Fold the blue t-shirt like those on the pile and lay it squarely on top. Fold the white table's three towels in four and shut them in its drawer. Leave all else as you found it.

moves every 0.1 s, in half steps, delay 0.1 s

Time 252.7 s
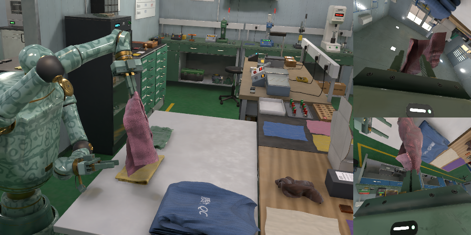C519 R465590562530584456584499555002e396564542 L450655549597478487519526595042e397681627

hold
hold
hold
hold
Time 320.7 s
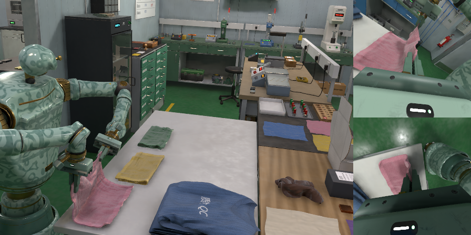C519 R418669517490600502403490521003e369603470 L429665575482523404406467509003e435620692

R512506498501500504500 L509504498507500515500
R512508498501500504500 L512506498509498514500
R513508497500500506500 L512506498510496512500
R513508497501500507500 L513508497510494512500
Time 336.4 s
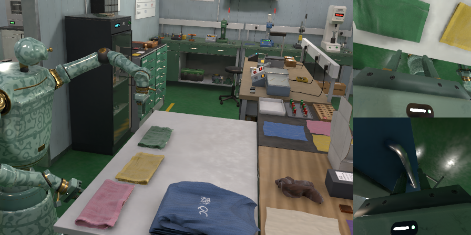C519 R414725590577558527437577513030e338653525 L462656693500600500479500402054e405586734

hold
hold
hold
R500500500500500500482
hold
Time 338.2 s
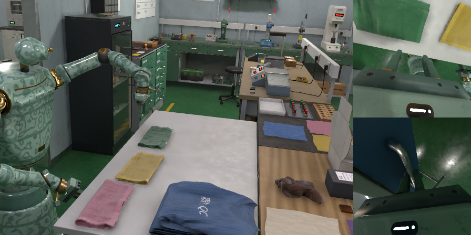C519 R412725590577558527438577513012e338653525 L462656693500600500479499402054e405586734

hold
hold
hold
R484500503
R474500503
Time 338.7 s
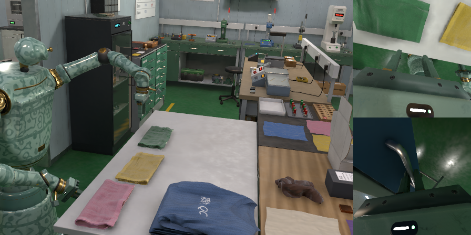C519 R411725590577558527438577513012e337653524 L462656693500600500479499402054e405586734

R463500505
R454500507
R447500511
R441500511
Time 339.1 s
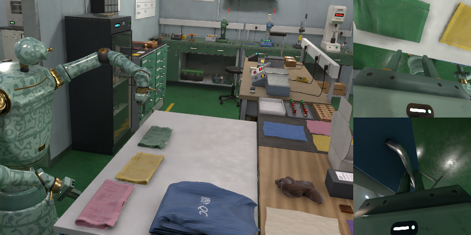C519 R405725591577558527438577513012e334653524 L462656693500600500479499402054e405586734

R438500510
R438500510e475502495
R438500510e476500494
R438500510e475502495
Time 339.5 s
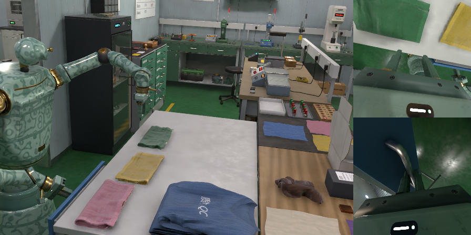C519 R394725594577558526438577513012e329655523 L462656693500600499479499402054e405586734

R437500512e473504496
R437500512
R438500510
R438500510
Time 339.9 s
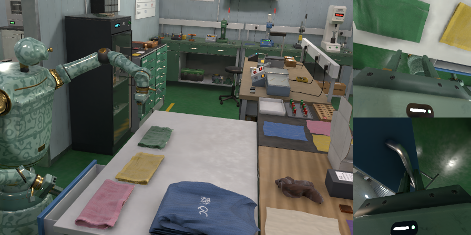C519 R383725596577558526438577513012e324656522 L462656693500600499479499402054e405586734

R437500512
R438500510
R442502509
R450502508
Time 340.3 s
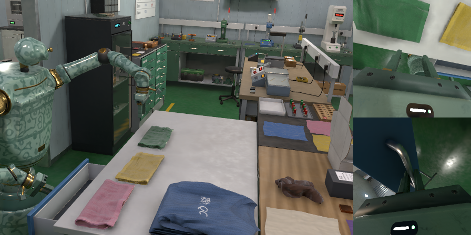C519 R372725599577558526438577513012e318657523 L462656693500600499479499402054e405586734

R458502506
R467502504e494500500
R479502502
hold
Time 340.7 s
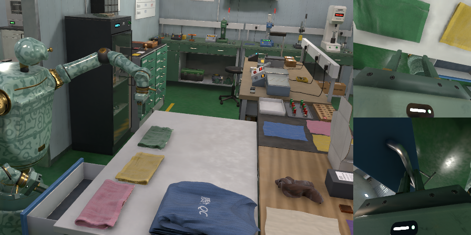C519 R366725600577558526438577513012e315658523 L462656693500600499479499402054e405586734

hold
R474502503501500502500
R458502506
R447502508
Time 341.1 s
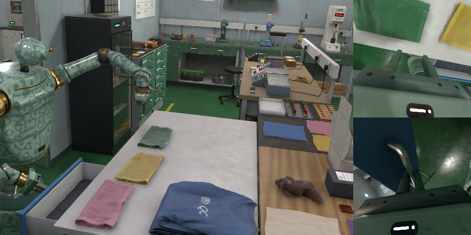C519 R363725601577557526438578513012e314659523 L462656693500600500479499402054e405586734

R451502507
R465502506
hold
hold
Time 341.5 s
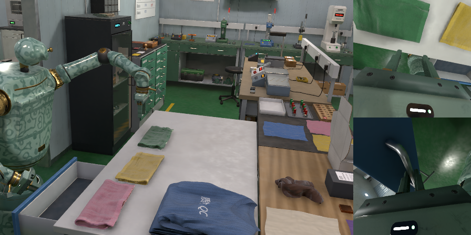C519 R357725602578557526438578513012e311659524 L462656693500600499479499402054e405586734

hold
R474502503
R458502506
R447502508
R451502507
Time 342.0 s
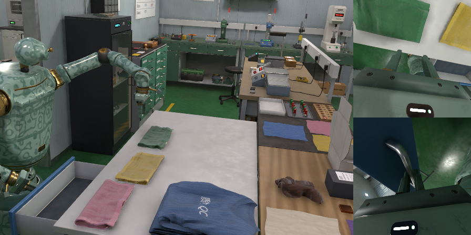C519 R353725603578557526438578513012e310660524 L462656693500600499479499402054e405586734

R465502506
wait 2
R492502499
R489502499
R476502502e500500500
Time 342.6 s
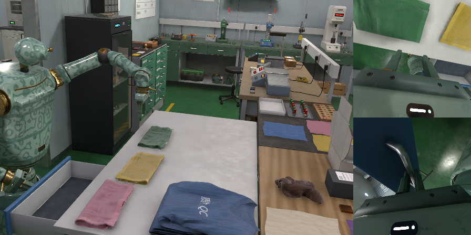C519 R349724604578557526438578513012e307661525 L462656693500600500479499402054e405586734

R463502505
R455502506
R455502506
R469502503
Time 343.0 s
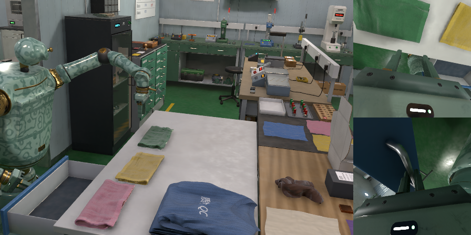C519 R344724605578557526438578513012e306662526 L462656693500600499479499402054e405586734

hold
R492502499
hold
R489502499
R477502501
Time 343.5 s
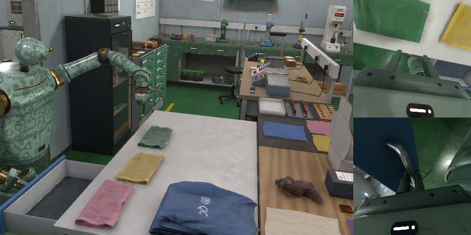C519 R341724605577557527438578513012e305662526 L462656693500600500479499402054e405586734

R464502504
R455502506
R455502506
R467502504
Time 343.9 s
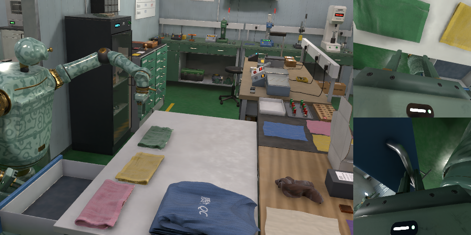C519 R336724606578557527438578513012e303663527 L462656693500600499479499402054e405586734

hold
hold
hold
R496502498501500504518
R497502497 L498498501
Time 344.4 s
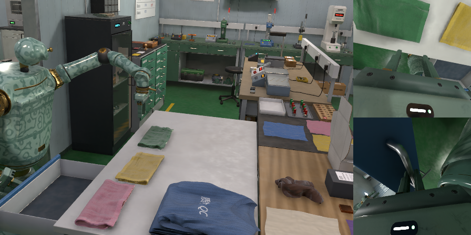C519 R334724607577557527438578513012e301663527 L462656693500600500479499402054e405586734

R499500498501500502500 L505502506
R499498498 L512506514500500500503e502512506
R485486494 L517510517e508524506
R467474489 L518510519500500500503e506528510
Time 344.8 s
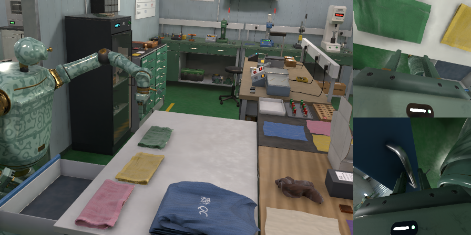C519 R333724606577558527437577513030e301663527 L463657694500600500479499402057e405587734

R459470485 L517512520e508530509
R462466483500500497500 L518512519e506528508
R478456477498502488500 L515516518
R496444467495502478500 L514514514
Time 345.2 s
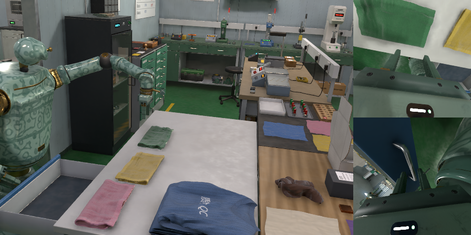C519 R325718603577557527438577513030e297658524 L467660698500600500479499402059e407593736

R502438462492502472500 L512512514
R505436459492504472500e494464484 L510514512
R505436459492504472500 L510514512
R505436459494502471500 L510514512
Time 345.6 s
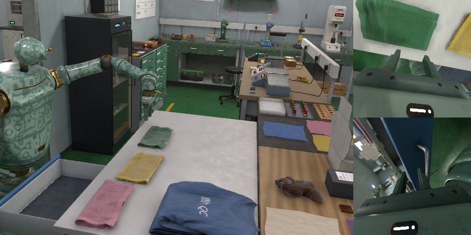C519 R326705595587544522453588510030e295650521 L470663701499600500479500402059e408595736

R503436461494502471500 L510514512
R509438461494504474503 L510514512
R536458462496504483500 L512514511
R567482462498502491500 L512512511
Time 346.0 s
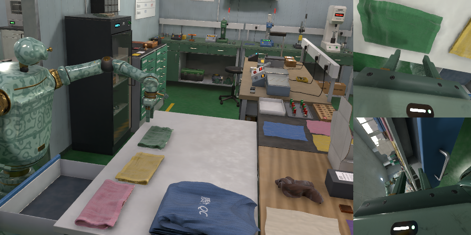C519 R327692587594529519469595506033e293641518 L472666704499600500479500402059e409598735

R584494463 L512512511
R585496465499500498505 L511510509
R584496466500500500500 L511510509
R583496464 L511510509
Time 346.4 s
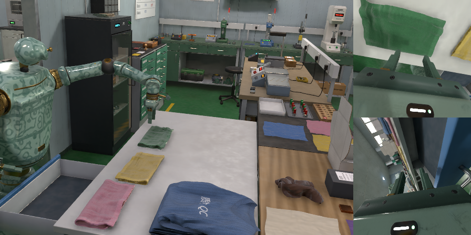C519 R344691579594527519472596506038e295631514 L475668706499600500479500402059e410600734

R583496464 L509512511
R582496467500500503500 L509512511
R583496477502500509500 L509512511
R582494489504498517503 L509514511
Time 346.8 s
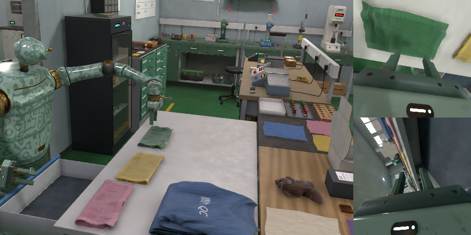C519 R362690572594528519470595506038e296624513 L477671708500600500479500402059e411602733

R583492496505498522500 L509514511
R581492497505498522500 L506514510
R580490498505498522500 L506514510
R578490497507498523500 L508514509
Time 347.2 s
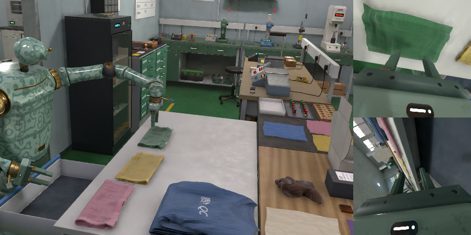C519 R379689571589540522457590509041e298622513 L479674710499600500479500402059e412605732

R578490497507498523500 L509514511
R576492494507500523500 L506514510
R551492486506498526500 L505512509
R525488477509498529503 L504510505
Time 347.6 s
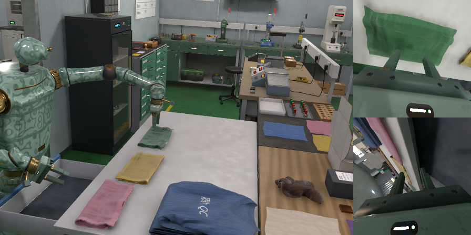C519 R396687569581553525443581513041e303624512 L481677712499600500479500402059e412608731

R510486471509498529500 L503508503
R508488469509498529500 L501508502
R508488469509498529500 L503510503
R508486469510498533500 L503510503
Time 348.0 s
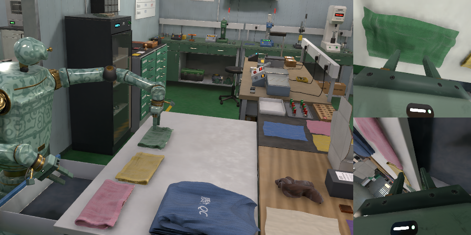C519 R399684562566568531426564518044e304621512 L482680713500600500479500402059e413610729

R507484471511496535503 L503510503
R507484471511496535500 L503512503
R507484471511496535500 L504512505
R508482469511496535500 L504510505
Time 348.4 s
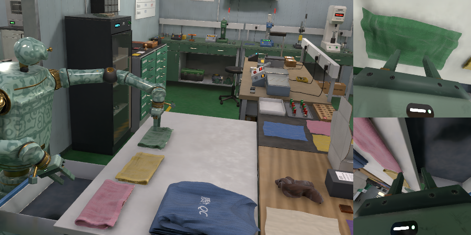C519 R400682556550579537413546520047e307621512 L482682713499600500479500402059e413611728

R508482469511496535503 L504510505
R508482469511498535500 L503512503
R505484475508498528500e541502502 L501508502
R502490487504498515500 L501504502499500498500
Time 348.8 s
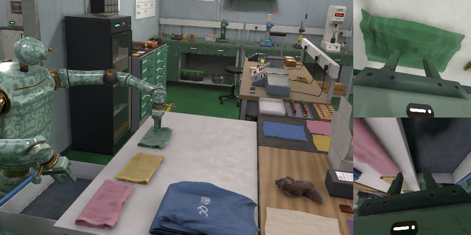C519 R402678550529585545405521521050e315624512 L483685714499600500479500402059e414614727

L498500501
hold
hold
L498510501
